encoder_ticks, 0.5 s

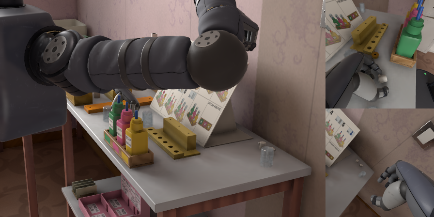R joints 140 79 -109 126 -94 85 -129, 437 -330 1145, 0 0 -100, 100 -9 0, 20, tips 15 22 125, 15 71 126, 6 44 74, -10 40 66, -22 39 60. L joints 73 42 -97 77 134 -66 -42, 466 144 836, -60 -16 -79, -32 94 6, 20, tips 15 -22 125, 16 -72 126, 6 -43 74, -10 -40 66, -21 -39 60. Torso joints 676. Base. Camera -430 -1013 1413, 65 68 -34, 73 -68 1
3638,2948,804,3480,979,3018,576,20,15,22,125,15,71,126,6,44,74,-10,40,66,-22,39,60,2882,2530,939,2919,3578,1300,1571,20,15,-22,125,16,-72,126,6,-43,74,-10,-40,66,-21,-39,60,676,0,0,2048

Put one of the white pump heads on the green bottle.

3638,2947,804,3479,979,3018,577,20,15,22,125,15,71,125,6,44,74,-10,40,65,-21,39,60,2881,2529,938,2917,3577,1300,1571,0,15,-32,125,16,-58,126,6,-43,74,-10,-40,66,-21,-39,59,676,0,0,2048
